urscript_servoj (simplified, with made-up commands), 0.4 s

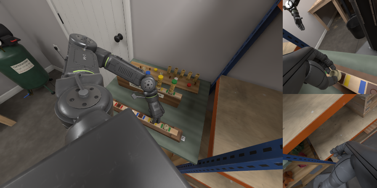R joints 111 127 -132 125 -76 57 -140, 263 -330 105, -14 87 -48, 76 -21 -62, 81, tips 13 -10 103, 18 89 104, 3 90 105, -11 90 102, -24 88 86. L joints 78 81 -110 131 102 -46 -65, 287 213 68, 0 0 -100, 17 98 0, 11, tips 12 -27 104, 20 -51 105, 5 -51 105, -9 -35 47, -18 -35 43. Torso joints 791. Base. Head 53 53. Camera 96 60 594, 36 49 -80, 80 -60 0
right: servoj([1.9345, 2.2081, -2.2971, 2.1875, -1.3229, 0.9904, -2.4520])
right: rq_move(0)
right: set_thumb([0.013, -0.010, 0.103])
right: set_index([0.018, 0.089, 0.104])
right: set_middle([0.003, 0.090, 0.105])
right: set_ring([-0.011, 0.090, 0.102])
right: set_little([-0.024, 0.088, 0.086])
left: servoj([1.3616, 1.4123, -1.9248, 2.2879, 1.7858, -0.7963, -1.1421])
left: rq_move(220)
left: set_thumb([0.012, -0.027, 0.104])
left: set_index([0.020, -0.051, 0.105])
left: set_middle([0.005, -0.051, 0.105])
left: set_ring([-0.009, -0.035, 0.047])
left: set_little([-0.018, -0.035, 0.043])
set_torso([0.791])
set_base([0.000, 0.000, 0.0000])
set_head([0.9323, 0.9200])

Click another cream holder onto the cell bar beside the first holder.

right: servoj([1.9347, 2.2071, -2.2973, 2.1878, -1.3233, 0.9900, -2.4506])
left: servoj([1.3357, 1.3928, -1.9389, 2.2638, 1.7719, -0.7662, -1.1565])
left: rq_move(255)
left: set_thumb([0.014, -0.037, 0.101])
left: set_index([0.019, -0.045, 0.103])
left: set_middle([0.005, -0.047, 0.103])
left: set_little([-0.018, -0.034, 0.043])
set_base([0.000, 0.000, 0.0001])
